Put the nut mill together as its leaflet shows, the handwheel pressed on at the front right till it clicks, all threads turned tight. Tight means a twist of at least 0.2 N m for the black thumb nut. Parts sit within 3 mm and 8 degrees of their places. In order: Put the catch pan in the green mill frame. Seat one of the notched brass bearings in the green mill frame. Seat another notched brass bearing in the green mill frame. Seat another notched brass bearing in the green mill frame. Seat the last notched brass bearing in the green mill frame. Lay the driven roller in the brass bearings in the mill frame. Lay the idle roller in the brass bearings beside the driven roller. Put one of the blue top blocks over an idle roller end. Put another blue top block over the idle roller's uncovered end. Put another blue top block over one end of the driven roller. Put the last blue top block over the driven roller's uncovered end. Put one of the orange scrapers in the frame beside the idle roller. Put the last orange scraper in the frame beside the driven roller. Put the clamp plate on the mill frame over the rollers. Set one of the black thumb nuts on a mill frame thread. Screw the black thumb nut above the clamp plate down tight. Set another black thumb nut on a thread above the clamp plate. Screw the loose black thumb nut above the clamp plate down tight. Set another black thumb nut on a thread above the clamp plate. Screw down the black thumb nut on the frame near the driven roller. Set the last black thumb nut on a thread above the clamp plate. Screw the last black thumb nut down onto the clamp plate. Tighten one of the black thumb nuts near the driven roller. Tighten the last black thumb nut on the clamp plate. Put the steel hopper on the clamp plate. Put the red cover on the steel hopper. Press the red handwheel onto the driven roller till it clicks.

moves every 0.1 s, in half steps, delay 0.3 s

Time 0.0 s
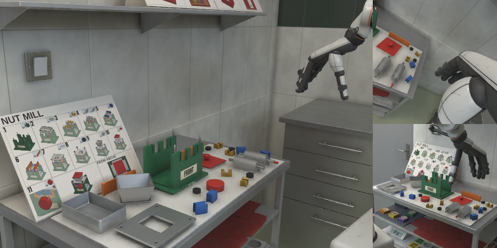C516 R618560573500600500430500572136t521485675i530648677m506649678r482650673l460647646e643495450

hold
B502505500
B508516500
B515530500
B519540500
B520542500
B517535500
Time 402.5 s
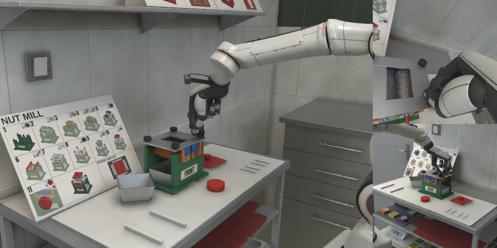C516 R513591547498600505468495595000t539571669i533583677m508583678r486561580l469560573e614511456

Rt483471506r500500506
R502502501t490490501m500501500r500500503l500500502
Rt496501500l500500502
Rt501506499
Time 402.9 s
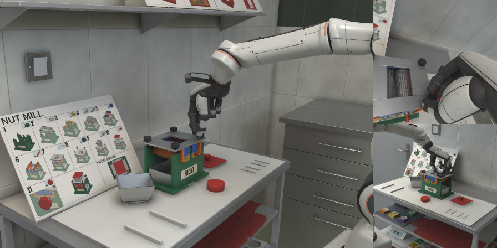C516 R514591546499600504469496595030t526541676i534592678m509593677r486557592l470555582e615511456

hold
hold
Rt501502500
R502494501500496500500
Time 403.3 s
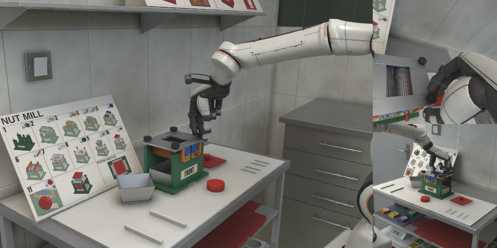C516 R514591546499600504469496595033t520538677i534592678m509593677r486557594l469555585e615511456

R502488501500492500500
R504488499500480500500
R504494499498462499500
R504498501500450500500
R504498501499450502500
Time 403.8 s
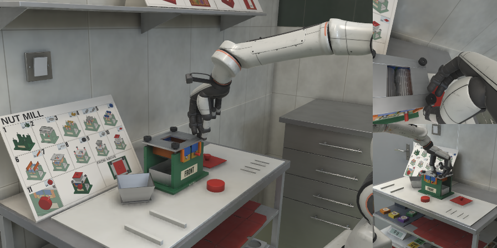C516 R514590546499600504464496593031t521541677i534592678m509593677r486557594l469555585e616510456

R504498501499452502500
R504496501499452502500
R504498501499454502500
R504498501499454502500
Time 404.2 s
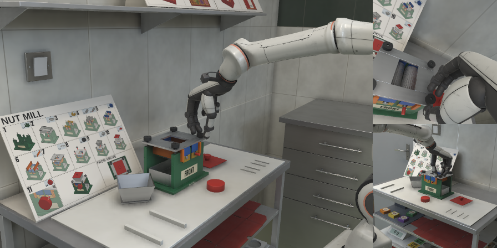C516 R514590546499600503434497575031t521541677i534592678m509593677r486557594l469555585e618510455

R503500503499454502500
R503500503499452502500
R503500503497448501500
R502502501497442501500
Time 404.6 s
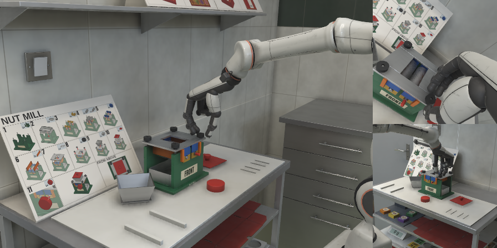C516 R515590546498600502412497548031t521541677i534592678m509593677r486557594l469555585e616511458

R501502503497438501500
R501502503497430501500
R501504503496428499500
R501504503496442499500
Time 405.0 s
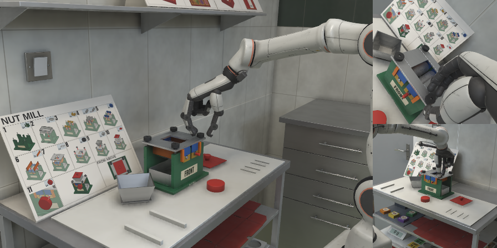C516 R515590547497600502401496509031t521541677i534592678m509593677r486557594l469555585e610512467

R501502503496460499500
R503500499496482499500
hold
R503498499
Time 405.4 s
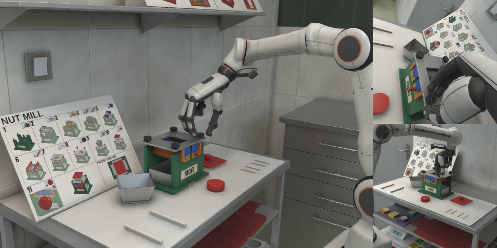C516 R514590548496600500407496464031t521541677i534592678m509593677r486557594l469555585e602517480

R502498501500500500500
hold
Rt500504500i500497500m500497500
R503500499t500505500i500496500m500496500
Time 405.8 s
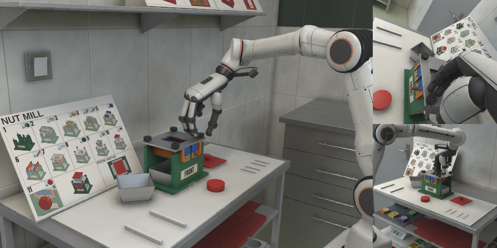C516 R515590548497600498409496459031t521541677i534592678m509593677r486557594l469555585e602517481

R503502499499500502500t500505500i500496500m500496500
Rt500505500i500496500m500496500
R503500499502504501500t500504500i500496500m500496500
R503500499502518501500t500504500i500501500m500501500
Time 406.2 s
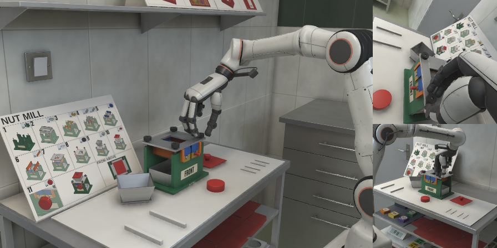C516 R515591548496600498409496459023t522545677i534589678m509589678r486557594l469555585e602517481

R503500497500530500500t500502499i499499499m500499499
R503498497500536500500t502517494i498492497m500492496r500501497l501501498
R503498497502538501500t503530488i497484495m499484493r500500496l501501496
R503496497502538501500t504536485i497481494m499481492r500500496
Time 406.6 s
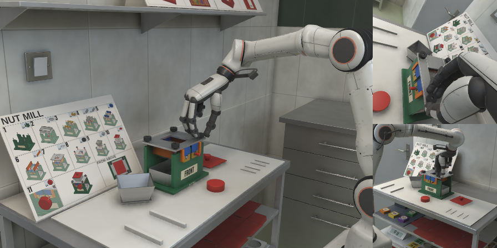C516 R515591548496600499405496470019t521548677i534588678m509589678r486557594l469555585e604516478

R503496497501538503500t505535485r500500496l501501496
R503496499502538501500r500500496l501501496
R501496498502536501500t509534485r500500496
R501496498502536501500t510534486m499482492r500501496l500501497
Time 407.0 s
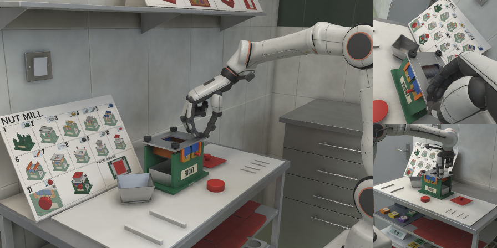C516 R515591547496600499400496498013t518551675i534585677m509587677r486557590l470556580e609513469

R502496501502534501500t512534486r500501496l500501497
R502496501502524501500
R504496501503514499500t516535486i497487495r499501496l500501497
R503496503503510499500
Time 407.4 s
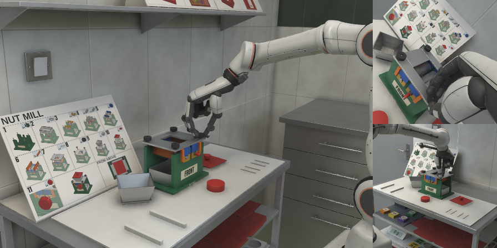C516 R515591546496600500403496524012t514552675i534582677m509587677r486558584l470558576e613511462

R503496503502510501500t518534486m498480491r499501497l500501498
R503496503500512500500i496487495r500502498l500501499
R503496503500512500500t519534485
R503496503503512499500
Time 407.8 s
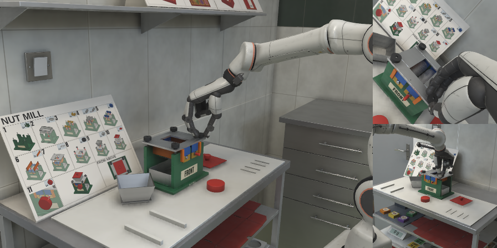C516 R515591546496600501405495532012t513552675i534582677m509588677r486559581l469559573e614511460

R503496503503512499500t521535485r499502499
R503496503500512500500
R503496503500512500500
R503496503500512500500t523535485i496486495
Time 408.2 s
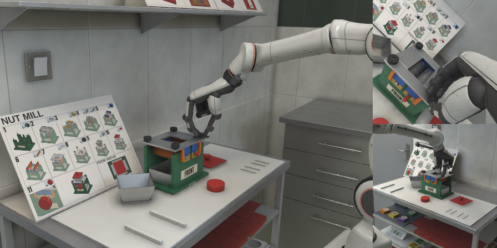C516 R514591546496600502408496539011t513552675i534582677m508588677r486560579l469560572e615511459

R502496505500514500500
R502496505501514498500t525535484m499479490
R503496503501514498500
R505496504502514501500t526536484i496486494
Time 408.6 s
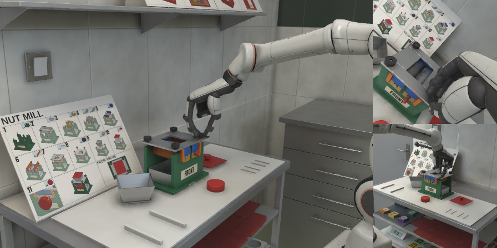C516 R514591546496600502411495545012t512552675i534581677m508588678r485561579l469560572e616511458

R505496504502512501500
Rt527536484
hold
hold
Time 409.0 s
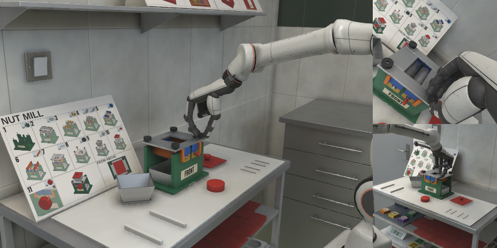C516 R514591546496600503414495550012t512552675i535582677m507588678r485561579l469560572e617510457

R503496503500510500500
R503496503500512500500i495483493
R499496496498512499500t523536484i495478491m501491496
R498496493499512497500
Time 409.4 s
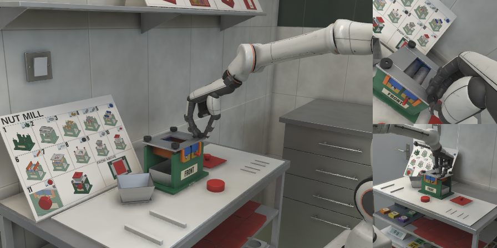C516 R515591547496600503415495552010t517552675i535586678m507580674r485561579l469560572e617510457

R498496493500512500500
R498496493500512500500
R498498493498512499500i494476490
R498498493498512499500
